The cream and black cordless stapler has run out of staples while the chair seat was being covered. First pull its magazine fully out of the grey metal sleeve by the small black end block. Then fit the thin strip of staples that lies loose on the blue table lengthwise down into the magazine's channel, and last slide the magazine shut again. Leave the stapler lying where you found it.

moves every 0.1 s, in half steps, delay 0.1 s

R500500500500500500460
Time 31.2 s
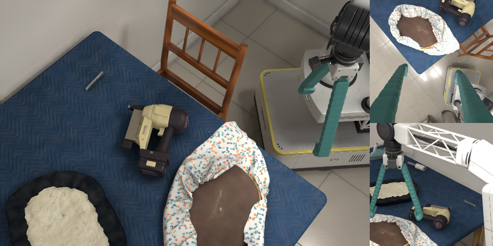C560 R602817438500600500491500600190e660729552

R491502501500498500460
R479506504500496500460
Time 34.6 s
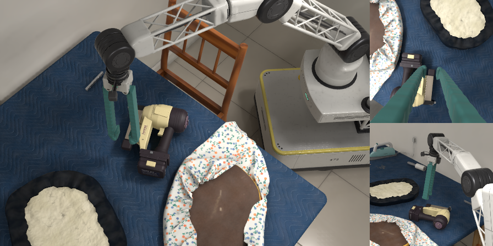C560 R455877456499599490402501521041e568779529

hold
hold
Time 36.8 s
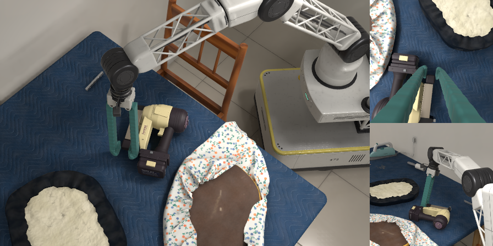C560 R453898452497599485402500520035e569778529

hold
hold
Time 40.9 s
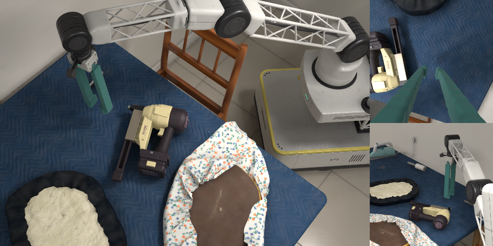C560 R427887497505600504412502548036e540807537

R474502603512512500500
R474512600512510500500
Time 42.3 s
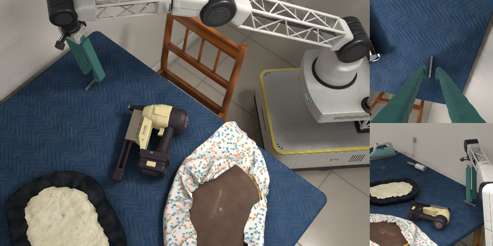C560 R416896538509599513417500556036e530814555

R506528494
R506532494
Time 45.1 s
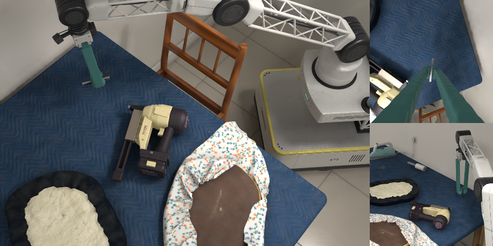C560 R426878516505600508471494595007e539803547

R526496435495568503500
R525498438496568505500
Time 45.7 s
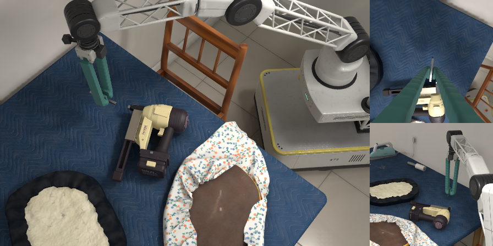C560 R434877495503600501546497589007e548795540

R526498435492568502500
R525498438491570501500
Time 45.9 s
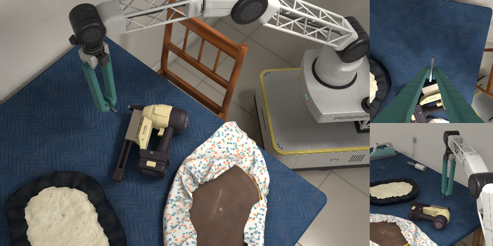C560 R437877488502600499567499575007e552791538

R525500438493570500500
R524498436493568500500
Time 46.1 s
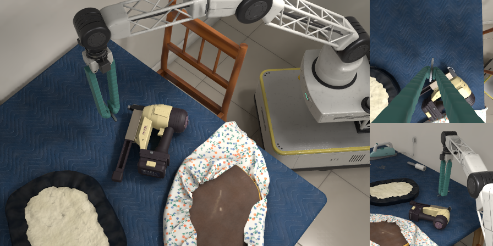C560 R440877481501600496584501555007e555788537

R526500435492568498500
R527502432492568498500
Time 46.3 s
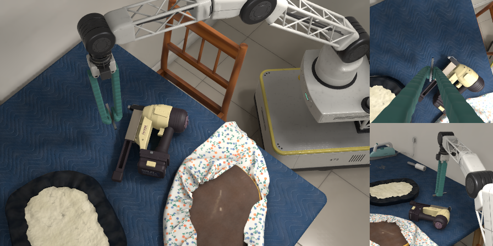C560 R442877474500600494595502532007e557787534

R529510428492564498500
R531516425492560498500
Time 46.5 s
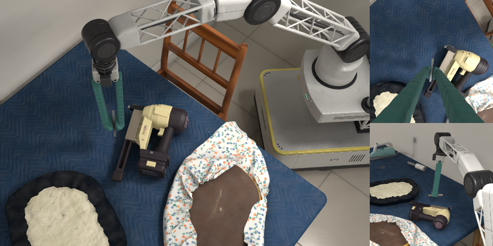C560 R445878466499600492600501507007e560785532

R531530425493542500500
R528540431495524499500
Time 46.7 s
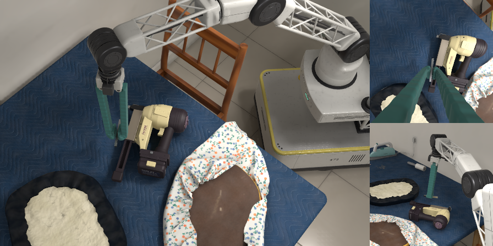C560 R449880458498600490599501486007e563783530

R523538446
R513530464
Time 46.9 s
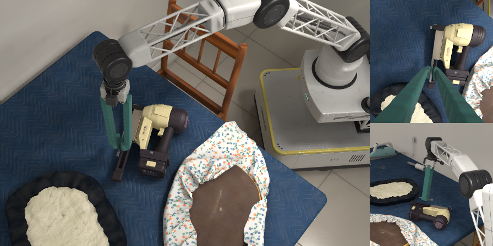C560 R452885451498599490598500479007e565783526

R507514481
hold
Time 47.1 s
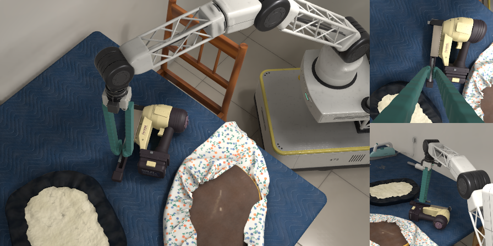C560 R453887447498599489598500479007e566783524

hold
R500498500
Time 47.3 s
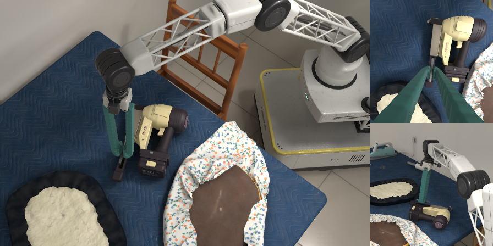C560 R453888447498599489598500479007e566783524

hold
hold
hold
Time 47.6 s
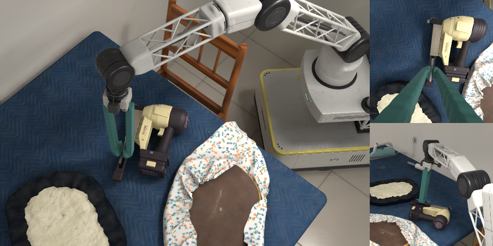C560 R453888447498599489598500480007e566783524

R500512500
R498524501500502500500
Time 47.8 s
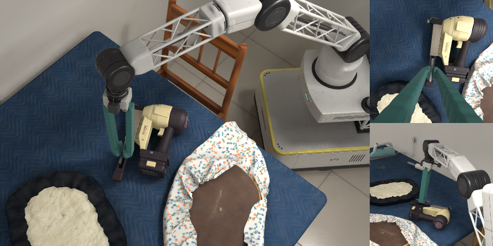C560 R453888447498599489598500480007e566783524

R498528501
R498524501500502500508
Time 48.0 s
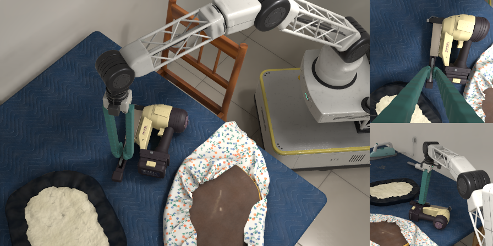C560 R453891447498599489598500479007e566783524

R501514502
hold
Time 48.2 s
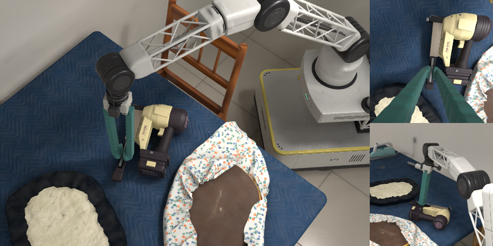C560 R453894447498599489598499478007e566783524

hold
hold
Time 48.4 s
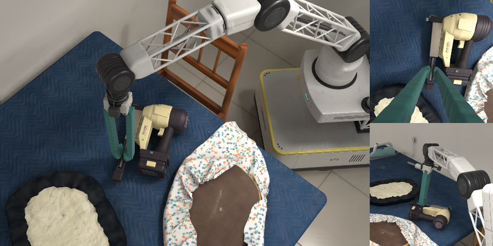C560 R453894447498599489598500478012e566783524

hold
hold
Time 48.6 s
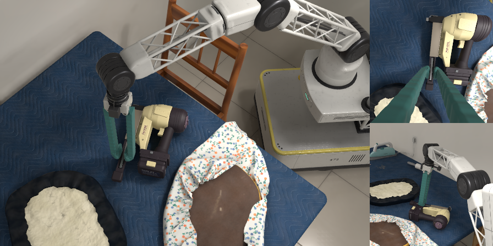C560 R453894447498599489598500478015e566783524

hold
R497486483500500500485
R492474465499500503500
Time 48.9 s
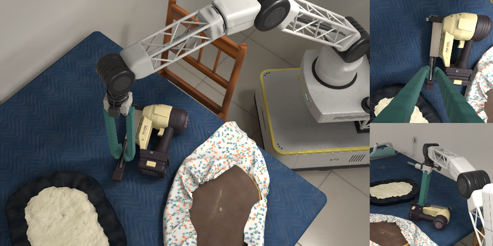C560 R453893447498599489598500478015e566783524

R488482442498498504500
R483492426496498505500
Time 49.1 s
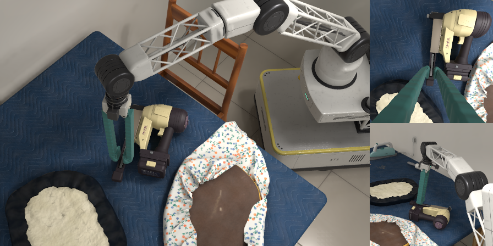C560 R452890442497599488598501478015e565785522

R480506409494498506500
R479504400494500506500
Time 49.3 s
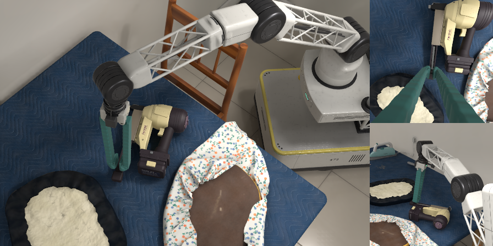C560 R450890433496599487598502479005e563790517

R479506408496500505500
R483516422
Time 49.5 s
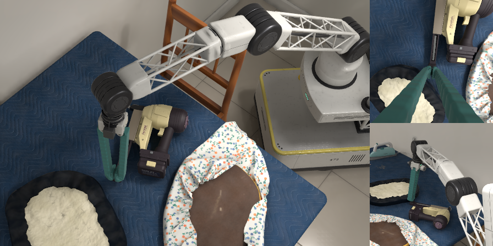C560 R447890423494599486598503479000e561797511

R490524452
R495536480
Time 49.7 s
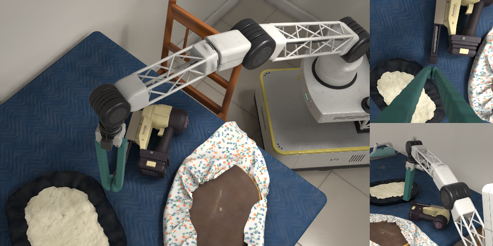C560 R446892415493599486598504479000e557807504

R502530508
R505524527
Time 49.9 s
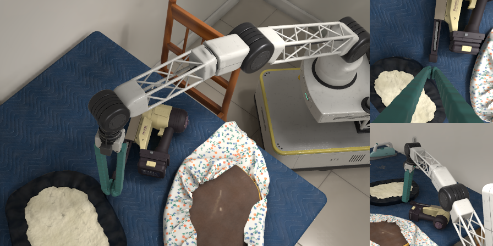C560 R446896414493599486598504479000e556810503

R508508544
R510500555
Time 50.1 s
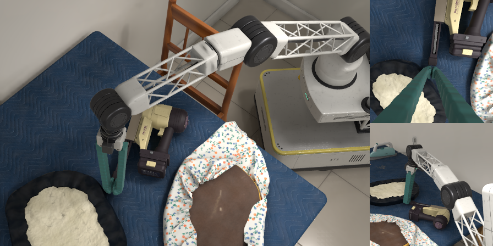C560 R446899418493599486598504479000e558805505

R515494571
R517492586
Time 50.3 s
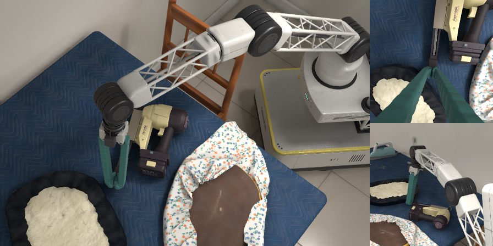C560 R448899424493599485598504479000e561798510

R519492592
R518494587
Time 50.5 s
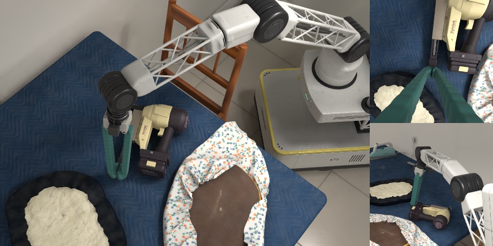C560 R450898434493599485598504479000e565789517

R514494569
R511496549
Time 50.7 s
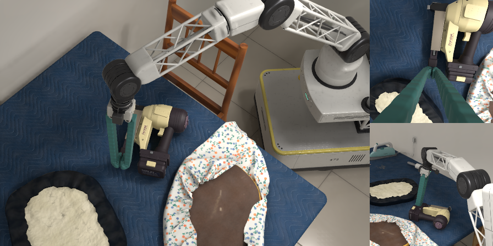C560 R451898443492598484598504479000e569781524

R508498535
R505498523
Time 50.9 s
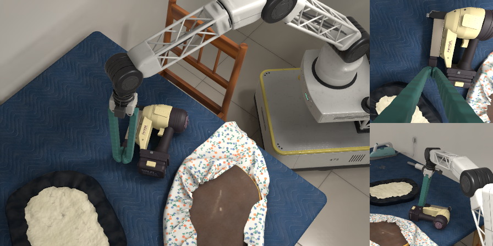C560 R453897447493598484598504479000e571777527

R503498512
hold
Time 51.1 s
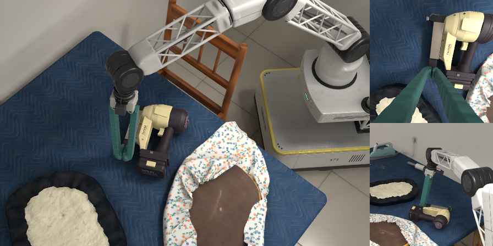C560 R453897449493598484598504479000e571776529

R502500503
hold
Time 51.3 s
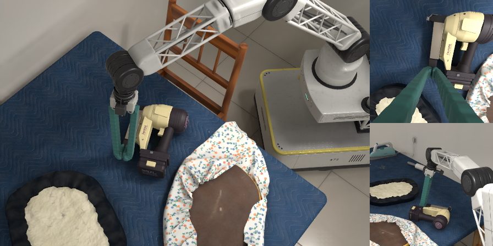C560 R453897449493599485598504480000e571776529

R501496502500500500524
R500480493
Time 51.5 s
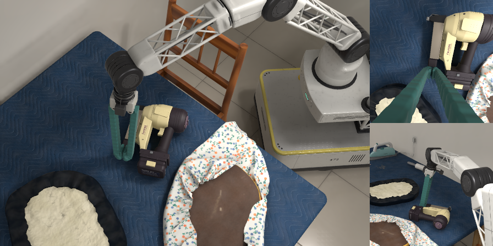C560 R453897449493599485598504480000e571776528

R498458482500500500540
R501432486500500500540
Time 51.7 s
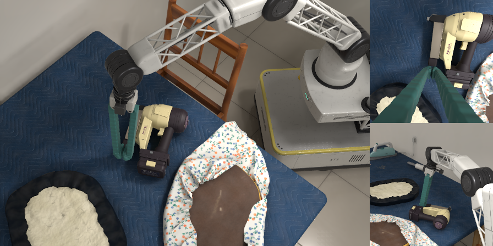C560 R453894448493599485598504479002e571776528

R507416500500500500540
R523406514500500500540
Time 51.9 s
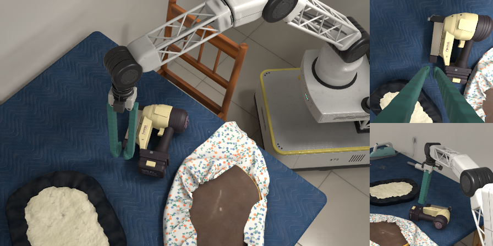C560 R453887447492599485598504479018e571776528

R533412520500500500540
R533432520500500500539
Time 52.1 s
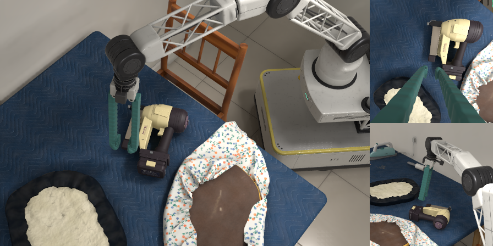C560 R456877449492599485598505480036e574773529

R523454514
R511480507501500497500
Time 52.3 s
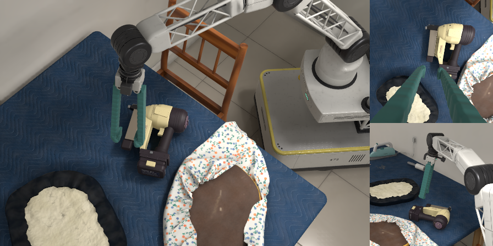C560 R459870451491598485598505479054e578769532

hold
hold
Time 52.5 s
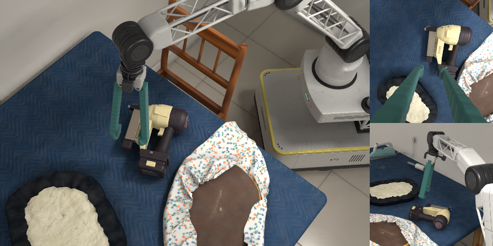C560 R460868451492598485598505479070e579768532

hold
hold
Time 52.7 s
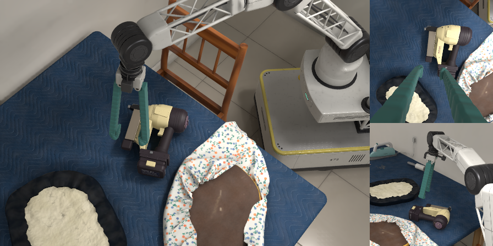C560 R460868451493599485598504479070e579768532

hold
hold
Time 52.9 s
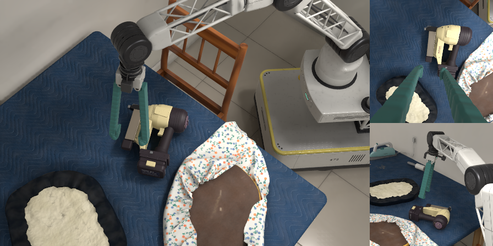C560 R460868451493599485598504479070e579768532

hold
hold
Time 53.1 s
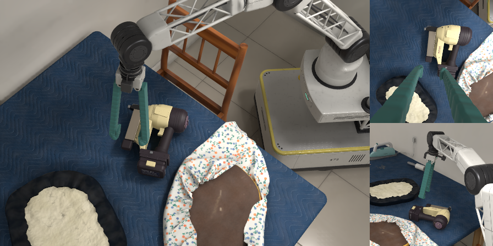C560 R460868451493599485598504480070e579768532

hold
hold
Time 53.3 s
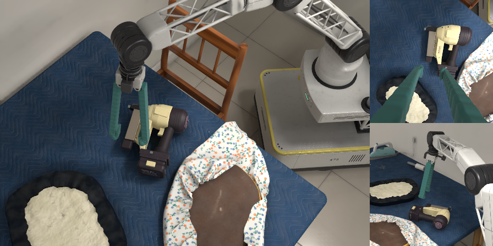C560 R460868451493599485598504480070e579768532

hold
hold
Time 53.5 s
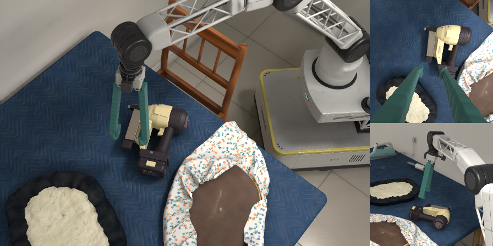C560 R460868451493599485598504480070e579768532

done
